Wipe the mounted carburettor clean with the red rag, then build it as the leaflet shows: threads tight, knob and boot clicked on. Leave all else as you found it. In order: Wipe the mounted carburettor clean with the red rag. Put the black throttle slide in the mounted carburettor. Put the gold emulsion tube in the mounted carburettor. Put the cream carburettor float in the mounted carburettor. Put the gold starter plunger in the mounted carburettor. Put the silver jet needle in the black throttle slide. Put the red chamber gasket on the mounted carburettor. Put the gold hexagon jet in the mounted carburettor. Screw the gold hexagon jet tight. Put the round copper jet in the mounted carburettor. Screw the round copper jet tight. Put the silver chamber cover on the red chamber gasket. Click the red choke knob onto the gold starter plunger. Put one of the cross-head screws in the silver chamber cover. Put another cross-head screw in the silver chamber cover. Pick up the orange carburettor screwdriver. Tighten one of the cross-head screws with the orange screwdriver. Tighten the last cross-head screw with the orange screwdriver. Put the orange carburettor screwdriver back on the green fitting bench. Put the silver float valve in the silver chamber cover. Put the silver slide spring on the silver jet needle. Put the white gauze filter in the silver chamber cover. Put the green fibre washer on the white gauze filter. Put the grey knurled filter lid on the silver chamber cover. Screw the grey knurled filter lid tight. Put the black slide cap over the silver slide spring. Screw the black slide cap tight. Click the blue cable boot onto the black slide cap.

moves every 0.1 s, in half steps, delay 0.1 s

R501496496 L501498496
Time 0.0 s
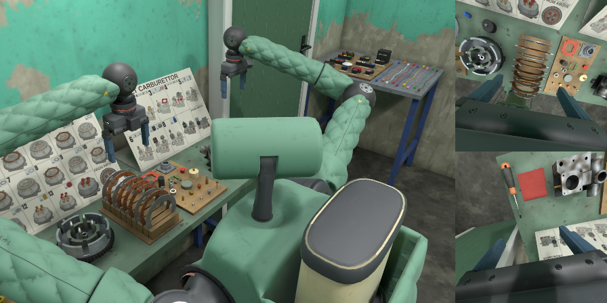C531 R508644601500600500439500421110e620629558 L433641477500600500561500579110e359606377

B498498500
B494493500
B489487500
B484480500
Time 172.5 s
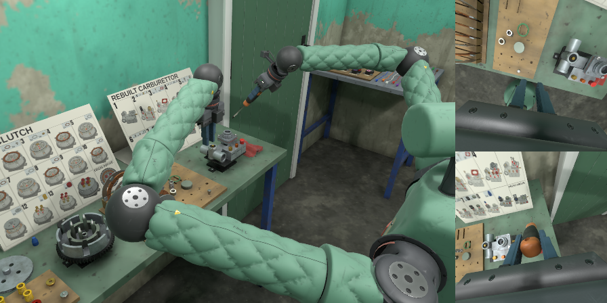C531 R523634580457584533562500579033e670601591 L487652512500600501559499580021e458626392

R428438450471500464500e356436469 L496504489
R423454445473500464500e349448464
R420464439473500464500e345464460
R427476442474500466500e353482461
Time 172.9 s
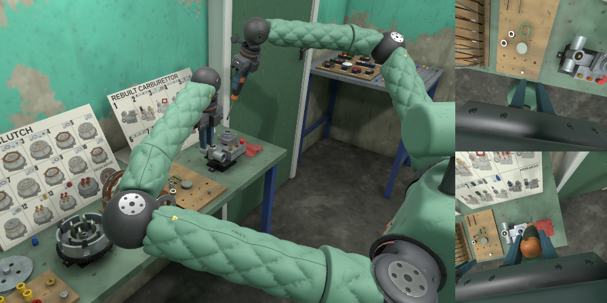C531 R507624569483598513561500579033e640588582 L486653511500600500561500579021e458626391

R445484451474500470500e374496465
R459494465482500479500e402506473
R465506474492500489500e427510480
R476508482
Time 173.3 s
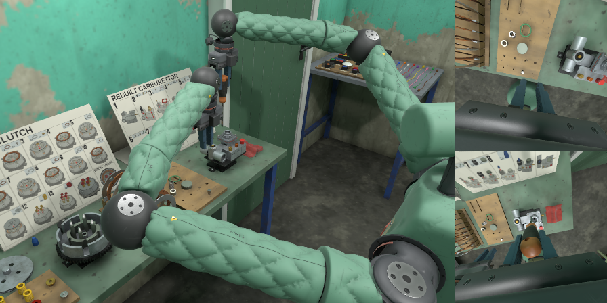C531 R496624560500600500561500579033e621587576 L486653511500600500561500579021e458626391

R490504492
hold
hold
hold
hold
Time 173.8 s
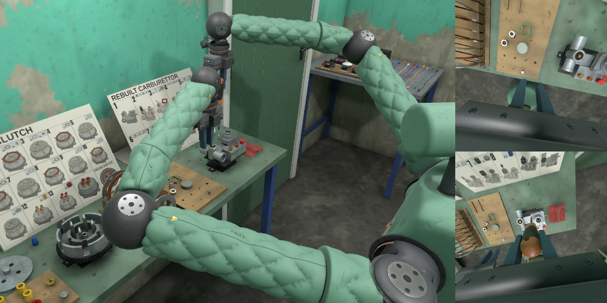C531 R494624559500600500561500579033e619587576 L486653510500600500561500579021e458626391

hold
R504496499 L504496499
hold
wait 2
R502516498
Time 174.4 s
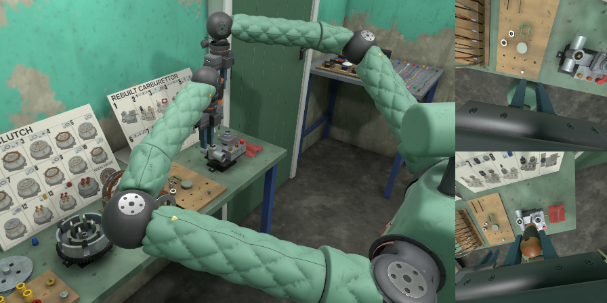C531 R495624560500600500561500579033e620587576 L487653511500600500561500579021e458626391

R501532496
R502534498
R502522498500508500500e486512502
R502508498500548500500e486494492
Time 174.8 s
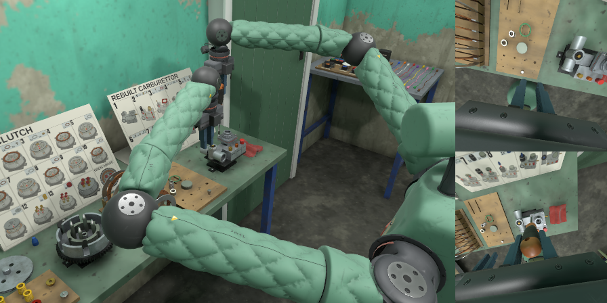C531 R495631559500600500562500578033e620590577 L486653511500600500561500579021e458626391

R500506498500590500500e487484484
R500504500500610500500e486478480
R500504500500614500500e486476478 L500498500
R500504500500614500500e486474478
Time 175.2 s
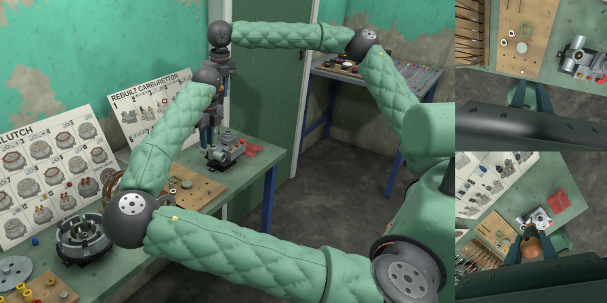C531 R495631560500600500597500525033e621583574 L487653511500600500561500579021e458626391

R500504500500614500500e486474476
R502504500500618500500e487472474
R502504500500620500500e487470472
R502504500500618500500e485470470
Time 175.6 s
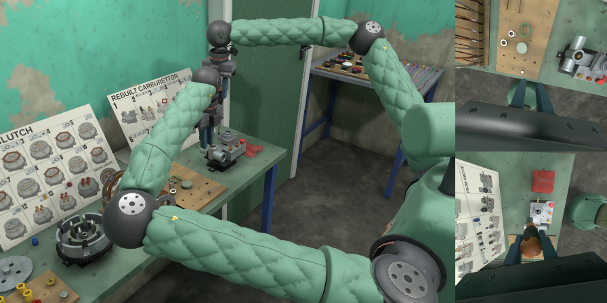C531 R495631560500600500582500442033e622575568 L487653511500600500561500579021e458626391

R502504500500618500500e484468466
R504504499500620500500e481466463
R504504499500620498500e481466461
R504504497500618498500e476468457
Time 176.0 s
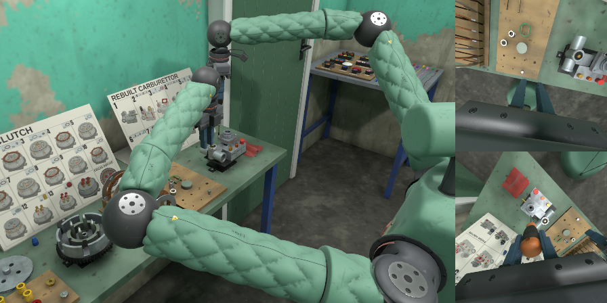C531 R495631560499600500507500400032e623565560 L487653511500600500561500579021e458626391

R504504497500620498500e473466452
R504504497500620498500e473466448
R503504495500620498500e468466445
R503504495500616498500e466468443
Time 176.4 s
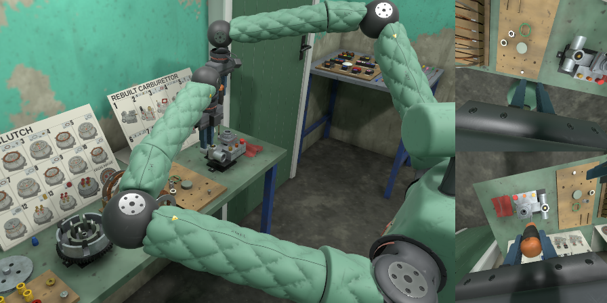C531 R495631560499600500427499432032e621555548 L487653511500600500561500579021e458626391

R503504495500614498500
R503504495500612498500e471492473
R504504497500610498500e477508496
R504500497498592500500e481516509
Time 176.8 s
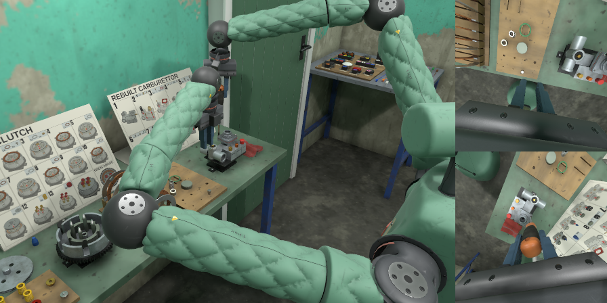C531 R495631559500600501400500509032e619550540 L486653510500600500561500579021e458626391

R504492499498554500500e485518517
R504486497498500500500e492536546
R504486497498446500500e502580603
R504492501498410500500e500598616
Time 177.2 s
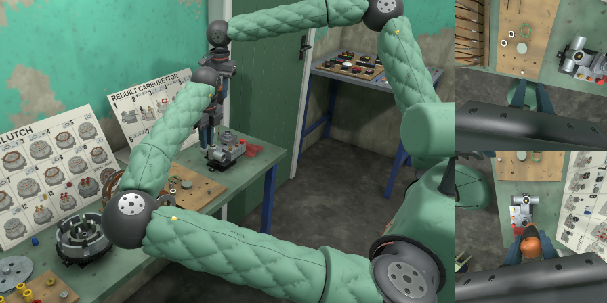C531 R495630559500600501405500532032e622557550 L486653511500600500561499579021e458626391

R505498507498392500500e491582585
R502498502500386500500e485562555
R501496496500384500500e481556542
R501494496500384500500
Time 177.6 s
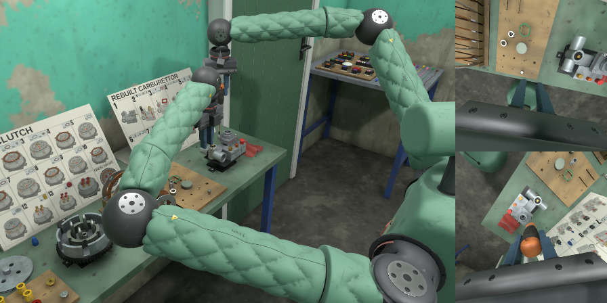C531 R495630560500600500412500453032e623570564 L487653511500600500561500579021e458626391

R500496498500382500500e478554536
R500498500500384500500e477548529
R500498500500386500500e476546527
R500498498500386500500
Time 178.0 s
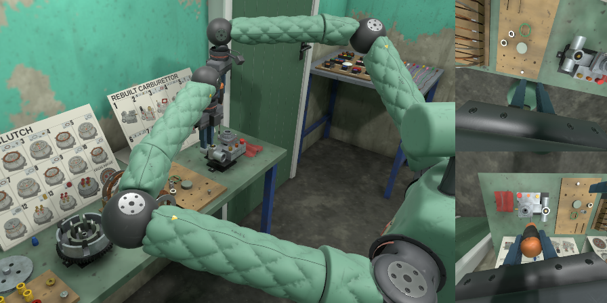C531 R495629560500600500480500402032e622579571 L487653511500600500561500579021e458626391

R499496496500394500500e476544523
R502498498500402500500e479526510
R501496496500400500500e481522505
R501496496500396500500e478532512
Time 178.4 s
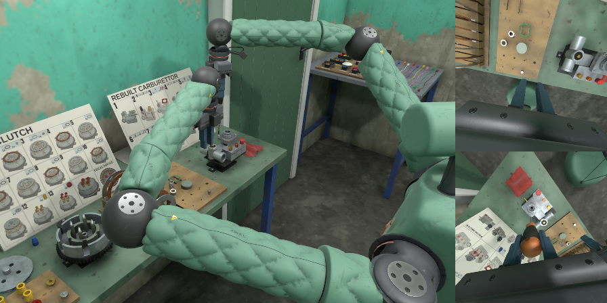C531 R495629560500600500555500417032e621585575 L487653511500600500561500579021e458626391

R500498498500390500500
R500498498500386502500e476542516
R502500498500386500500
R501496496500388500500e478536512
